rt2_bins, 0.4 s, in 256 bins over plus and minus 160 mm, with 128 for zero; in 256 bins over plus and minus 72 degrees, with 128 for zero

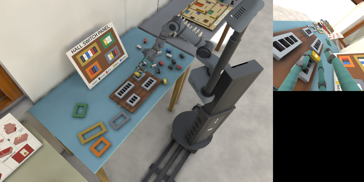R 336 515 1037, -48 82 -31, -15 27 95, 51. Base. Camera -592 906 2219, 53 -22 -82, -36 -93 1

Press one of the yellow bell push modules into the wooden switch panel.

0 128 128 127 128 128 128 177 128 128 128
